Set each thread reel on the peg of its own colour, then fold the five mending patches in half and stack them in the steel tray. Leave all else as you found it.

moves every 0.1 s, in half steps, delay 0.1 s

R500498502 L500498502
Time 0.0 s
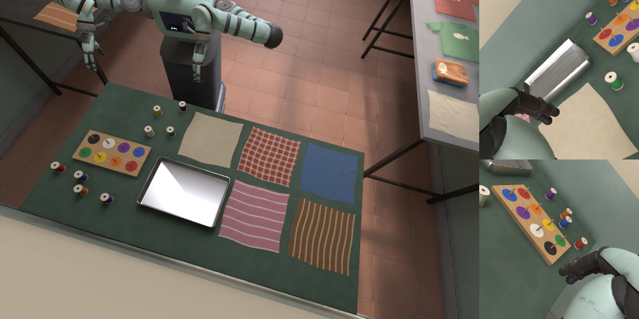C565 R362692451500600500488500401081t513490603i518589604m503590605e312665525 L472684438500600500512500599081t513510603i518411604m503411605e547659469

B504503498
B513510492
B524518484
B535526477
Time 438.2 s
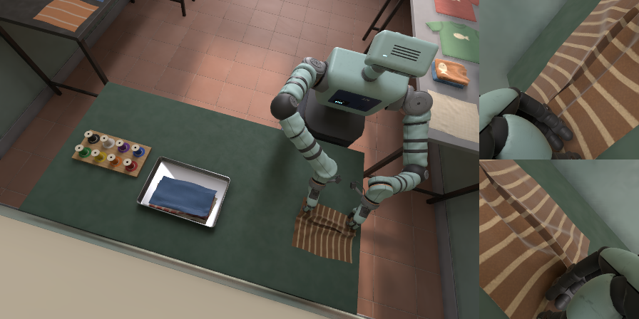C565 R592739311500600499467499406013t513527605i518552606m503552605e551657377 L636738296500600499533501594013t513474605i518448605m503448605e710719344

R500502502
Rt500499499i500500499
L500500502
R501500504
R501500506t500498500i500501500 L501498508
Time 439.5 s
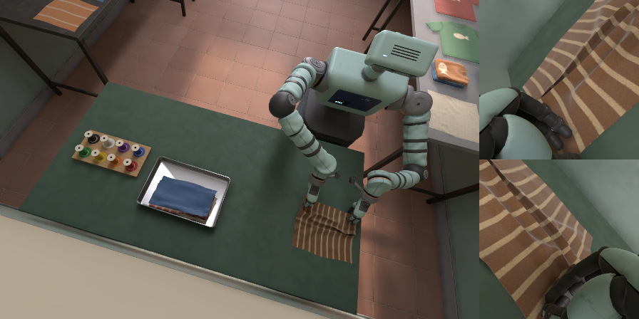C565 R594739317500600499470499405010t513530604i518551605m503553605e549655379 L638739303500600499530501595015t512474604i518446606m503448605e712722346

R504502528t500497500i500501500 L507500533500496500500i500504499
R505502530502498500500 L507498533i500501500
R504502528502496500500i500499500m500496499 L505500536502496500500i500499501
R504500528m500495499 L505500534i500498501
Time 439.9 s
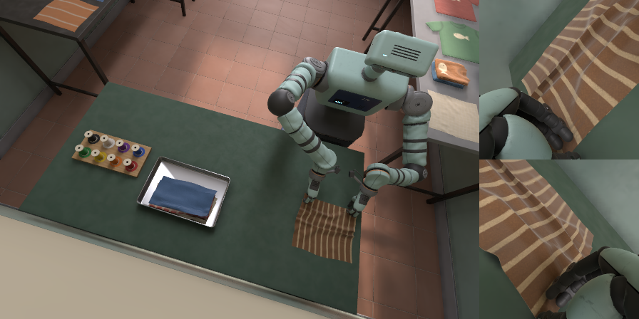C565 R594739321500600499472499404016t513526604i518553605m503556606e548655380 L639739309500600499528501596012t513473604i518450605m503447605e714723348

R504500526502498500500t500501500m500494499 L505500532500498500500
R503500522502498500500 L506500527502496500500
R503500518502498500500m500496499 L506500523
R502502516500498500500 L503500522m501503499
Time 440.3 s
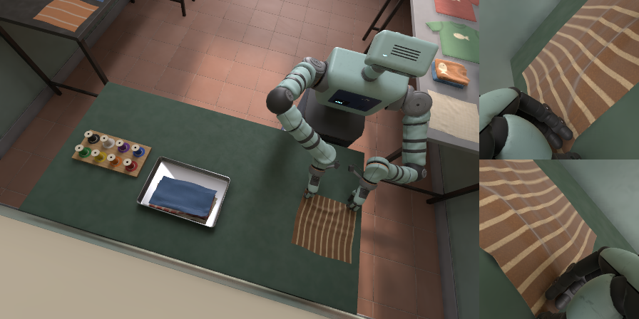C565 R595739326500600499474499403013t513526604i518552605m503552606e547654381 L641739315499600499525501597015t512474604i518447606m503446606e715725349

R502500514500498500500m501497499 L503500520
R502500514m500501500 L502500516500498498500m500503499
R502502510i499497499m500502500 L502500512i499504499m499500500
Ri499496499 Li499506498
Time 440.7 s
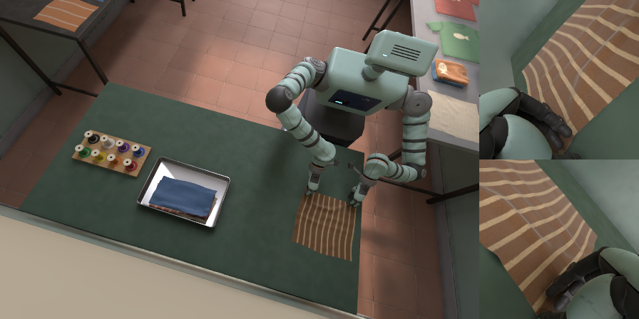C565 R596739329500600499475499403013t513527605i518555606m504550605e547653382 L641739318500600498524502597015t512474604i518444606m504449605e715726350

Ri499495499 Li499507498
Ri499494499m500501501 L499500504
R499502504i500493498 Li500504499
Ri500493498 Li501499500
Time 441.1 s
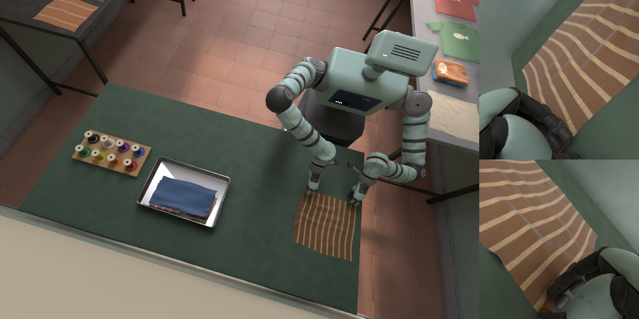C565 R596739329500600499476499403014t513527605i517556606m503552605e547653382 L641739319500600499524501597012t512473604i517449605m503448605e715726350

Ri500493498 Li501498501
Ri500498500
Ri500502501 Lt501501501
R498500502t500499500i500504501m500501500 L500496502t501502501i500497501m500499501
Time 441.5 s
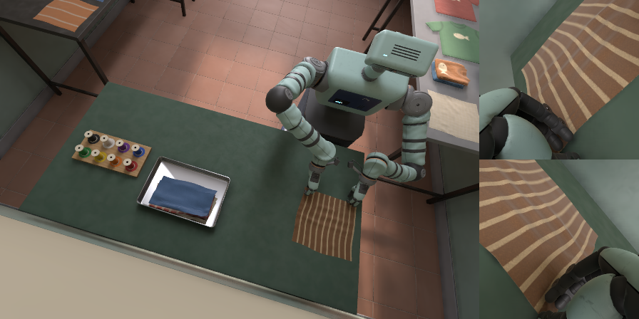C565 R596739329500600499476499403011t513527604i517549605m504553605e547653382 L641739319500600499524501597012t512473604i518449605m503448605e715726350

R498492502 L500490502t501503500
R498484502t500497500i500504500m500502500 L500482502500502502500t501505500i500495500m500498500
R500478502 L498476502t500502500i500498500
R500478502500500502500t500497500i500503500m500502500 L498476502t500502500i500498500m501498500
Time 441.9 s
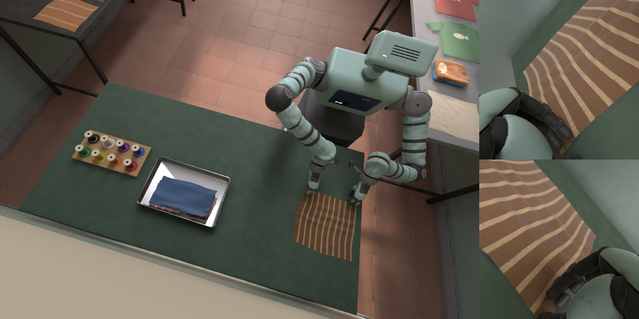C565 R596737329500600499475499403016t513525604i517553605m504554605e546652382 L641737319499600499525501597018t513476605i518445606m503447605e715725349

R500480500i500503500m500502500 L500480500m501497500
R499482496t500497500i500503500m500503500 L499482494500502500500t500502500i500498500m500497500
R496484488t500496500i500504500m500504500 L498482486t500504500i500496500m500496500
R495484481500502500500t500497500m500503500 L497482478500502500500t500502500i500498500m500498500
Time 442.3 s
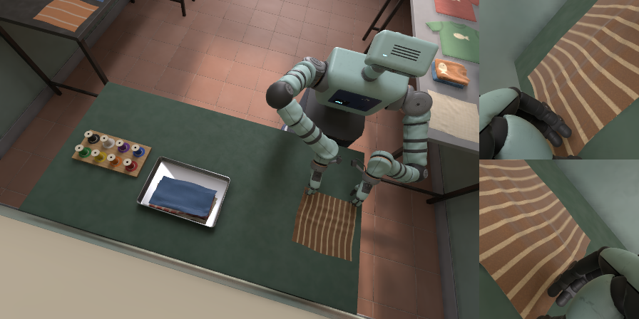C565 R595733328499600500475499403022t513522604i518557605m504557605e546650383 L641733318499600499526501597022t513478605i518444606m504443605e714723347

R492482473t500494500i500505500m500506500 L495484464t500506500i500494500m500494500
R491484467500504500500t500497500i500502500m500502500 L491484455500502500500t500502500i500498500m500498500
R488488461t500493500i500507500m500507500 L490486449500504500500t500507500i500494500m500493500
R487492457498502500500t500497500i500502500m500502500 L490490447t500502500i500499500m500498500
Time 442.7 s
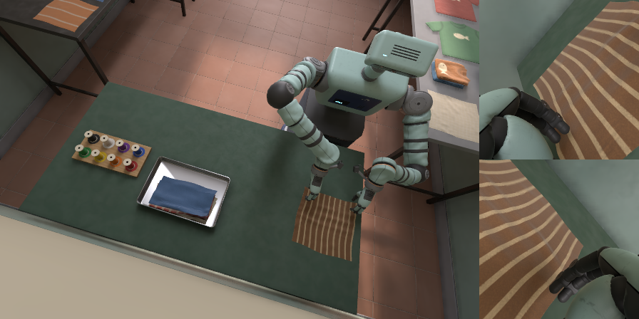C565 R593730321499600500473500404032t512517604i518561605m503562605e547649383 L639730309500600500527500596031t513482605i518439606m504439605e712720345

R489494457498504500500t500493500i500507500m500507500 L490496449498502500500t500507500i500494500m500494500
R489498457t500498500i500502500m500502500 L490498449498504500500t500502500i500498500m500499500
R490502459500502500500t500493500i500507500m500507500 L489502451t500507500i500493500m500494500
R490506459500504500500t500498500i500502500m500502500 L489504455498502500500t500502500i500498500m500498500
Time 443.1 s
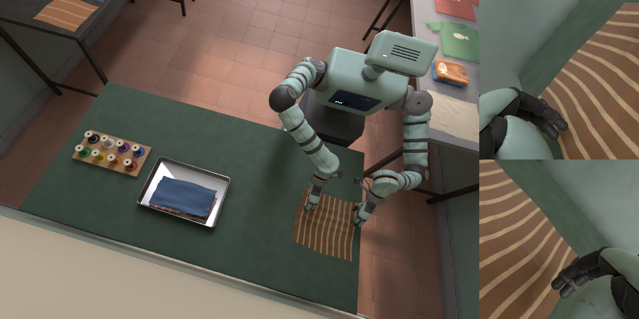C565 R590730310499600500471500404044t512511605i518568605m503568606e550652380 L636730296500600500530500595042t513488605i518433606m504433605e707716343

R493508465t500493500i500506500m500506500 L492508463498502500500t500506500i500494500m500494500
R494508473t501498500i500502500m500502500 L493510471498502502500t500502500i500498500m500498500
R497510482t501495500i500504500m500504500 L495510479t500506500i500495500m500494500
R498510488 L496510486m500496500
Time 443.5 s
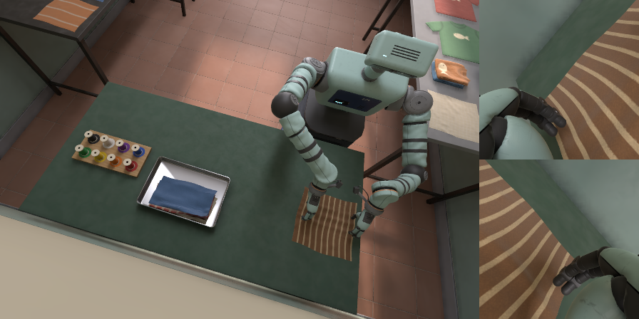C565 R589733303499600501470500405054t513506605i518573605m503573606e552656377 L635733288500600500531500595052t512493605i518429606m503428605e705715342

R497512492498502500500 L499512494500500500500
R497516496t500499500 L499514496
R500516498 L500514498
R500512500 L500514500
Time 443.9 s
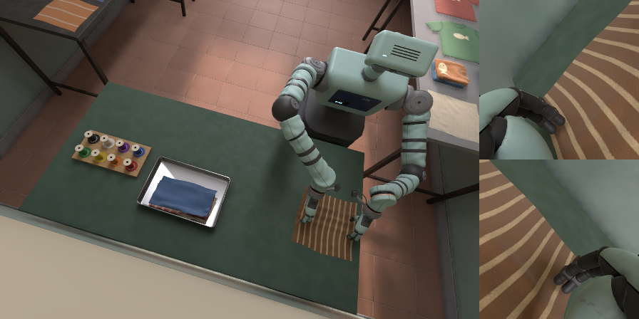C565 R589736302499600500469500405058t513504605i518574605m503574606e553658376 L634736286500600500531500595058t512496605i518426606m503426605e704716342

hold
R500500502
hold
hold
L500498502
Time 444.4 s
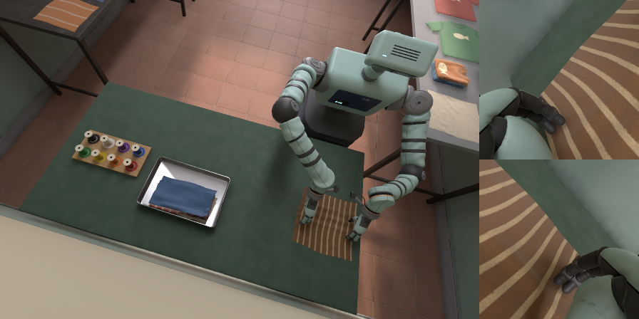C565 R589738301499600500469500405058t513504605i518574605m503574606e553659375 L634738286500600500531500595058t512496605i518426606m503426605e704716343

R500502502 L500502502498500500500
R500504502498500500500 L501506504496500501500
R500504502
R501502504 L500498502498500500500
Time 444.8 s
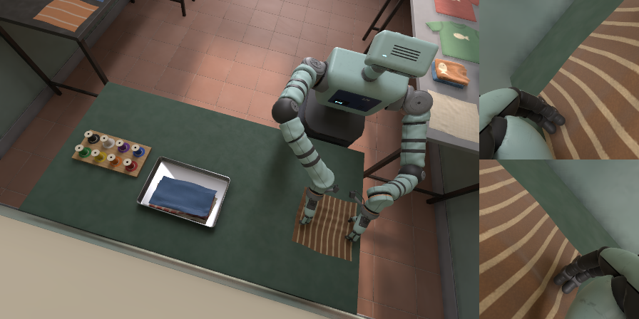C565 R589739301499600499469499405058t513504605i518574605m503574605e553660375 L634739286499600498531502595058t512496605i518426606m503425605e705717343

R501504504 Lt500496500i500501500m500502500
Lt501500500i500499500m500500499
L500500502m500499500
Lm500499500
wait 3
R500502502500500500500m500499500 L500500500502500500500
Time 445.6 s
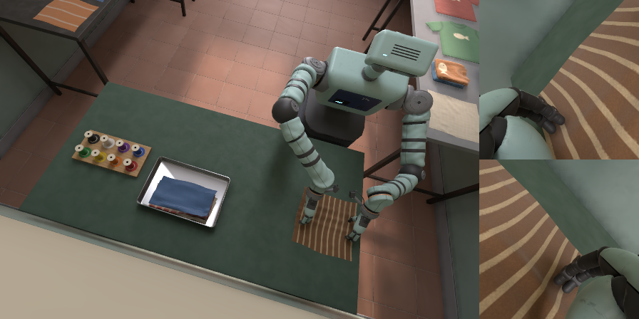C565 R589739301499600499469499405058t513504605i518574605m503575605e553660375 L634739286499600498531502595058t513496605i518425606m503425605e705717343

R500502500502500500500 L500500500504500499500
hold
L500498502
Li499500499
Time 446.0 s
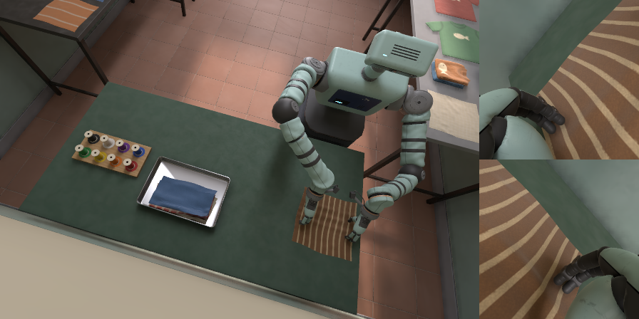C565 R589739301499600500469500405058t513504605i518574605m503574605e553660375 L634739286500600500531500595058t513496605i518425606m503425605e704717343

Rm501500500 L500500502
hold
Ri500501500 Lt499500500
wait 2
Rt500503500i500497500m500497500 Lt500497500i501505501m500503501
R501502504t500505500i500495500m500495500 Lt500496500i501506501m500505501
Lm500505500
Rt500505500i500495500m500495500 L500502502t500496500i500504500
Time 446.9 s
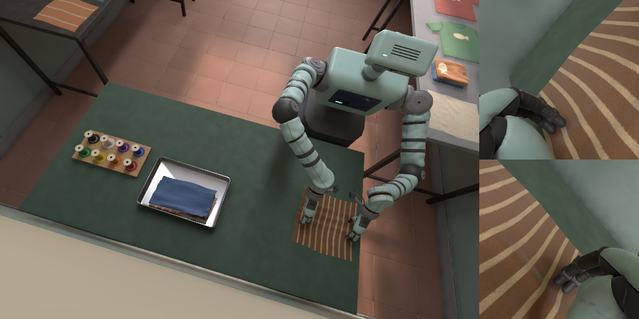C565 R589739301499600500469500405056t513504604i518572605m504573605e553660375 L634739286500600499531501595053t513494605i518430606m503426606e705717343

Rt500505500i500495500m500495500 Lt500496500i500504500m500505500
Rt500505500i500495500 Lm500505500
R500502502t500505500i500495500m500495500 L500500502t500496500m500505500
Rt500505500i500495500m500495500 Lt500496500i500505500m500505500
Rt500505500i500495500m500495500 Lt500496500m500505500
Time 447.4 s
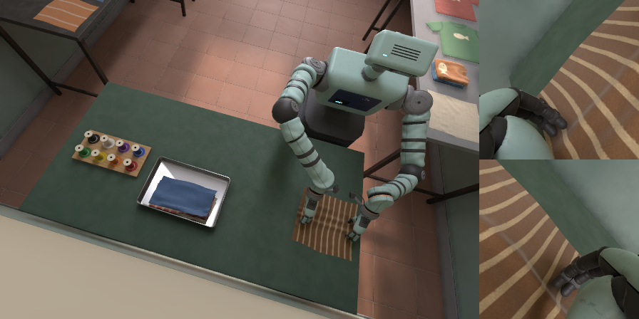C565 R589739301499600500469500405050t513507604i518569605m504569605e553660375 L634739286500600500531501595047t513491605i518432606m503430605e705717343

Rt500505500i500495500m500495500 Lt500496500i500506500m500505500
Rt500505500i500495500m500495500 Lt500496500i500507500m500505500
Rt500505500i500495500m500495500 Lt500496500i500507499m500505500
Rt500505500i500495500m500495500 Lt500495500i500503499m500506500
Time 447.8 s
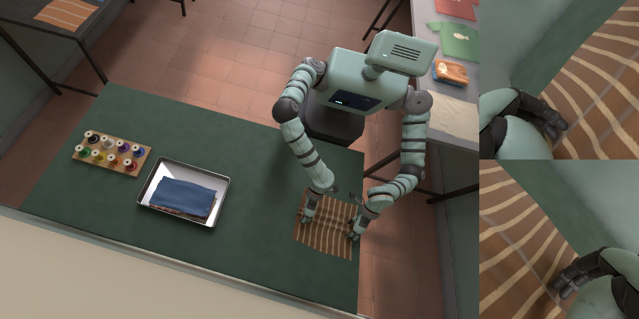C565 R589739301499600500469499405044t513509604i518567606m504565605e553660375 L634739286499600499531501595040t513488605i518435606m503435606e705717343

R501500504t500505500i500495500m500495500 Lm500506500
Rt500505500i500494500m500495500 Lt500495500
R500502502t500505500i500494500m500495500 L500502502t500495499m500501499
Rt500505500i500494500m500494500 Lt500495500
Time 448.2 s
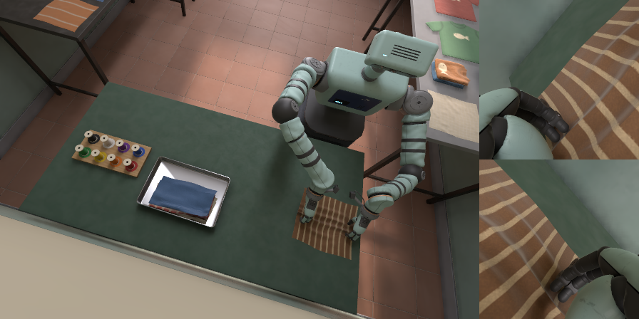C565 R588739301499600500469499405036t513514605i518563606m504561606e553660375 L634739286500600499531501595034t513484605i518437605m503437606e705717343

Rt500505500i500493500m500494500 Lt500495500
R501502504t500505500i500492499m500494499 L500500502
R501502504t500505500i500492499m500493499 Lt500494500
Rt500505500i500496499m500494499
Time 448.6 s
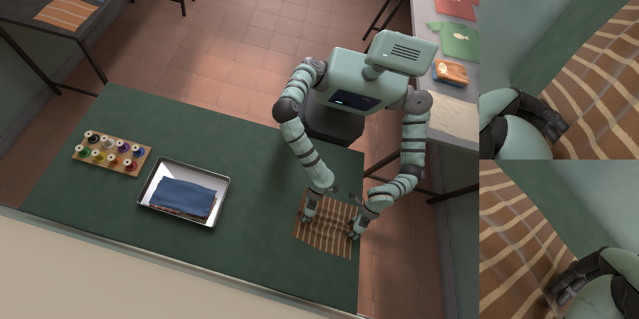C565 R588739301499600500469499405026t513518605i518559606m504555605e553660375 L634739287500600500531500595032t512482605i518437605m503438605e704717343

R501500504t500506500m500495500 Lt500498499
R500500502t500506500m500496501 Lt501493499i499503500m500502500
Rt500506499m500496500 Lt501489497i499506499m500503499
R500502500t500508499m500494500 Lt501487497i500506499
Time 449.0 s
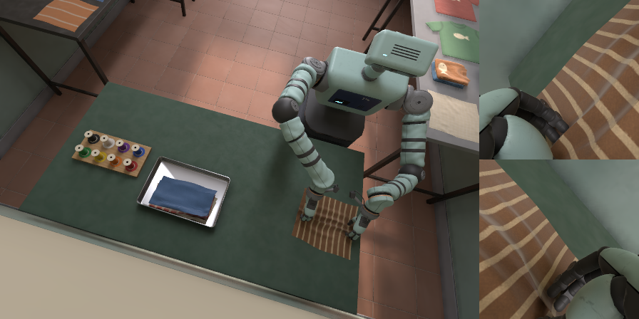C565 R589739302499600500469500405018t513522605i518556605m504550606e553660375 L634739287500600500531500595030t512481605i518439605m503439605e704717343

Rt500507499m500494499 Lm500502500
R501500504m500499500 L500500502i500503500
Rt500505500 Lm500501500
Rt500505500 Lt500498500i500503500m500502500
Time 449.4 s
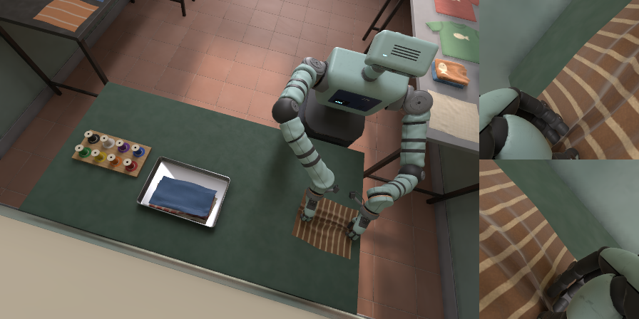C565 R589739301499600500469500405011t512527605i518556605m504547606e553660375 L634739286500600500531500595016t514470602i518442605m503441604e704717343

Rt500506500 Li500504499
R500502502t500507499 Lt500498500m500502500
Rt500505499 L500502502t500498500i500504499m500502500
Rt501507498i500497500m500497499 Lt500498500
Rt501511496i500494499m500495498 Li500503500
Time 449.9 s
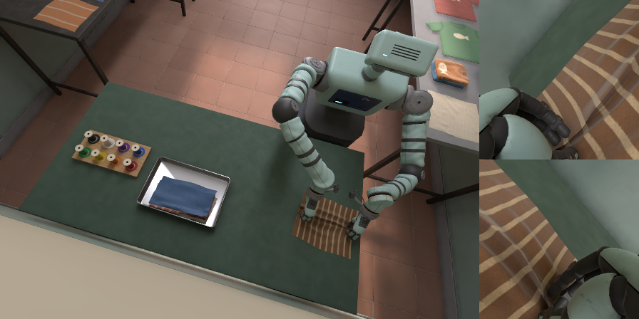C565 R589739302499600500469500405010t512529605i518556605m504548606e553660375 L634739286499600500531501595012t514468602i518445604m503443604e704717343

Rt501513496 Lt500498500m500502500
Ri500496499 Lm500503500
R500500500 Lt500497499i500503499
Rm500497499 Li500504499
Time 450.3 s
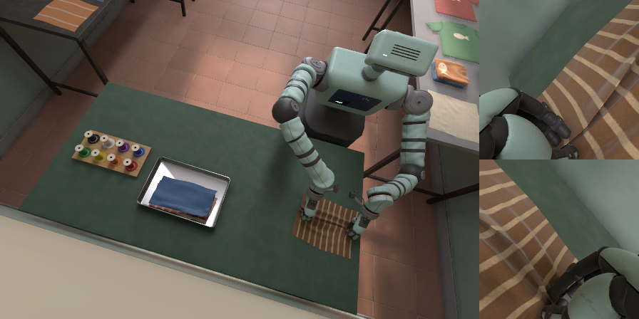C565 R589739302499600500469500405001t512534604i518550604m503546605e553660375 L634739286499600500531501595010t514467603i518446605m503444605e704717343

Rm500496499 Lm500502499
hold
Ri500498499 Lm500502500
R500500502
Rt502509497
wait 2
R500498502t502511496i499497499m500495498
Rt503517493i499493498m501493497
R500498500t503519491i499491497m501492496
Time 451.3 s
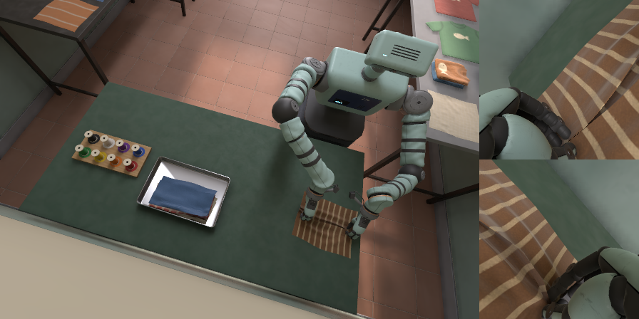C565 R589739301499600500469500405000t512536604i517549604m503545605e553660375 L634739286499600500531501595005t514464601i518447604m503446604e704717343

R500496500t503519491
R500492502t503520491
R500488502500498498500
R500484502
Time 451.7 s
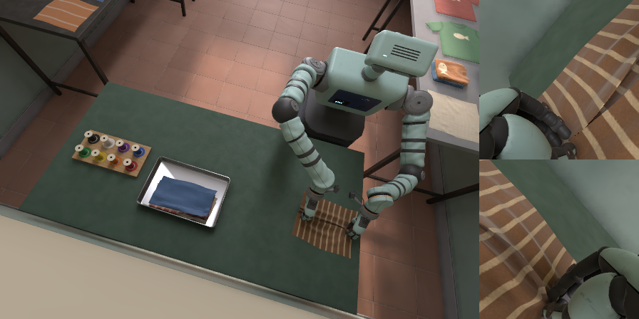C565 R589738301499600500469500405000t512536604i517549604m504546605e553660375 L634739286499600500531501595005t514464601i518447604m503447604e704717343

R500480502m500491496
R500476502i500491496
R502474502
R502472502
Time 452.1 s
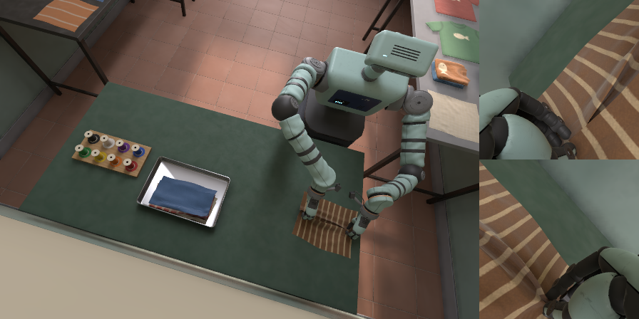C565 R589734301500600500470500405000t512538603i517549604m503544605e552658376 L634739286499600500531501595005t514464601i518447604m503447604e704717343

R502472500
R504476499
R504480499
R502484500
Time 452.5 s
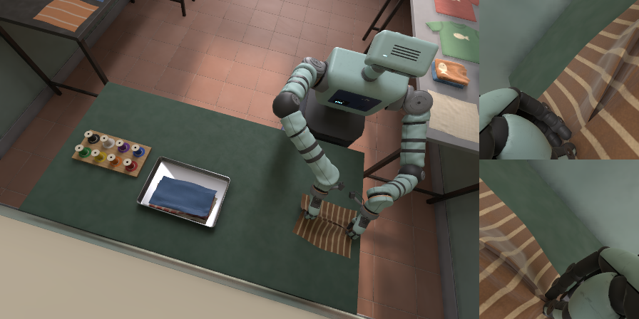C565 R589729301500600500470500405000t513538603i518549604m503544605e553655377 L634739286499600500531501595005t514464601i518448604m503447604e704717343

R500488500
R500492502
hold
R500496502
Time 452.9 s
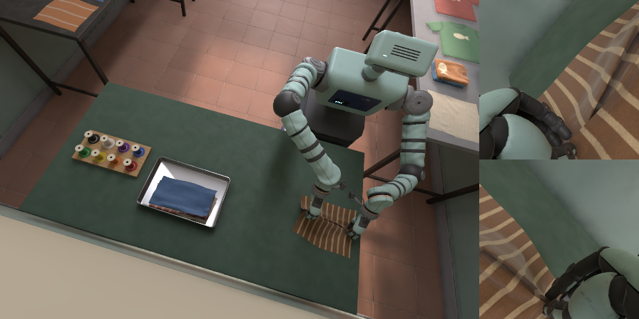C565 R590727300500600500470500405000t513538603i518549604m503544605e553654377 L634739286499600500531501595005t514464601i518448604m503447604e704717343

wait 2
L503498504
L503494504
R498494502 L500488502i500502500
R498492502500502500500 L500484502t500499500
R501492504 L500482502i500501500m500501500
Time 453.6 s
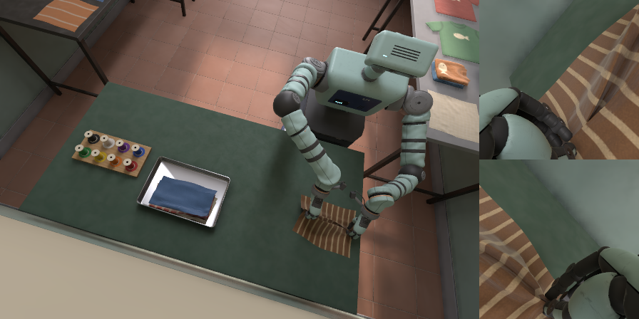C565 R589727300500600500469500405000t513538603i518549604m503544605e553654377 L634738286500600500531500595004t514464601i518450604m503447604e704717343

R501490504 L500480502i500501500
R500486502 L500478502
R500488502 L500482502t499506503i500501501m500503501
Lm500503501
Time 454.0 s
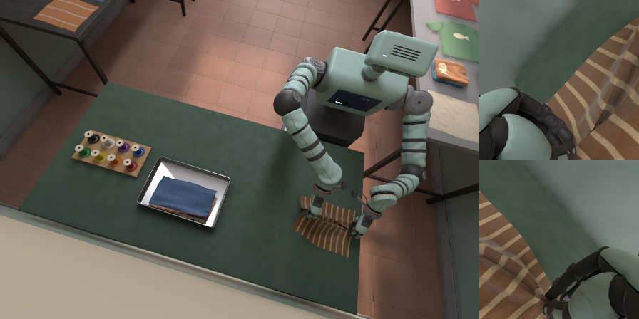C565 R590725300500600500469500405000t513538603i518549604m503544605e553652378 L634734286500600500531500595002t514464602i518450604m503448604e704715342

Lt499506502i500500501m500501500
L500496502t500499500
R500494502 Lt500499500
R502490502 L501494504t500501500
R504486501 L499492504t500509500i500494500m500494500
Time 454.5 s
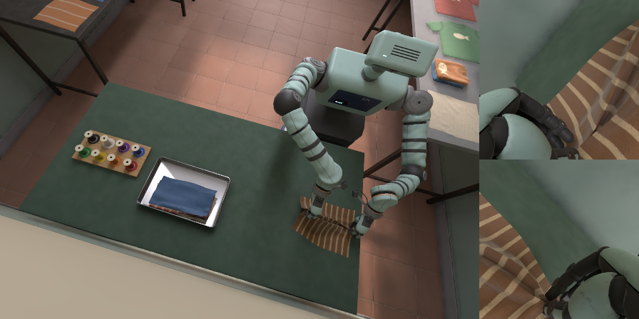C565 R590724300500600500469500405000t513538603i518549604m503544605e553652378 L634734286500600500531500595006t513468604i518450605m503450605e704715342

R504484501 L498490502t500506500i500496500m500497500
R506482499 L498488502t500507500i500494500m500495500
R506478497 L496486503t500502500i500498500m500498500
R506476499 L496486503t500507500i500494500m500494500
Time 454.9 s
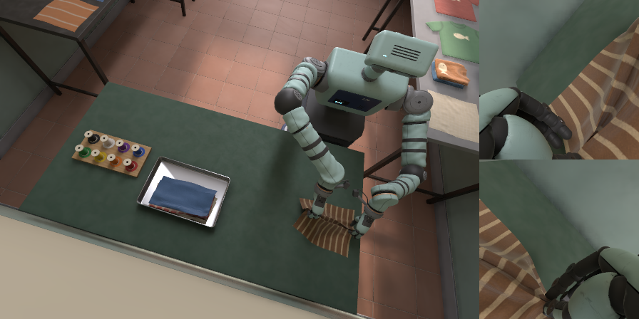C565 R590721300500600500469500405000t513538603i518549604m503544605e554651378 L634732286500600500531500595017t513475604i518446605m503446605e704714341

R508476499 L497486505t500502500i500498500m500498500
R506478499 L499486504t500507500i500494500m500494500
R506480499 L498488502t500502500i500499500m500499500
R504484499 L498490502t500507500i500494500m500494500
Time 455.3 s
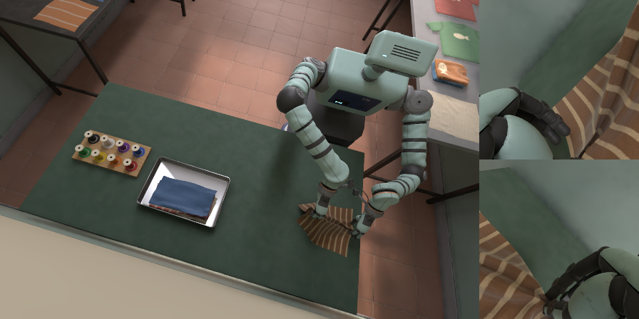C565 R592717299500600500469500405000t513538603i518549604m503544605e555649378 L633730287500600500531500595026t513480604i518441605m503441605e703713341

R502488502 Lt500507500i500493500m500493500
R502492502 L500494502
hold
hold
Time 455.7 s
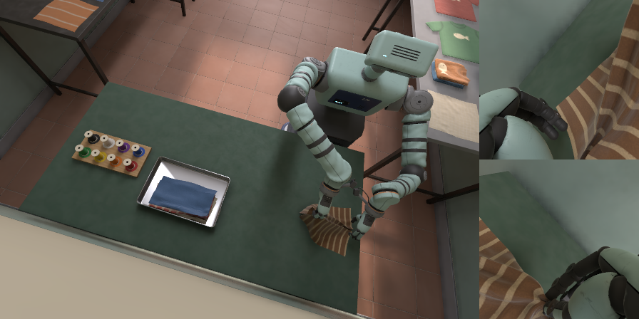C565 R592715299500600500469500405000t513538603i518549604m503544605e556648378 L633729286500600500531500595041t513487604i518434605m503433605e702713341

hold
L497498505t500501500
L493500505500498498500t500503500i500498500m500498500
L489504506t500504500i500496500m500497500
L487506506500498500500t500502500i500497500
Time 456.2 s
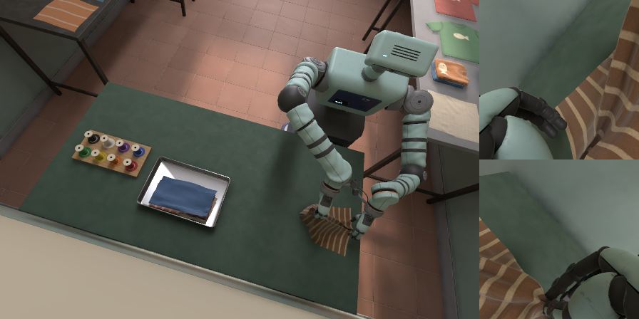C565 R593715299500600500469500405000t513538603i518549604m503544605e556648378 L632729287500600500531500595044t513489604i518432605m503432605e701713341

L485510506t500503500i500497500m500497500
L487514506500498500500i500498500
L491516505
L493516505500498500500
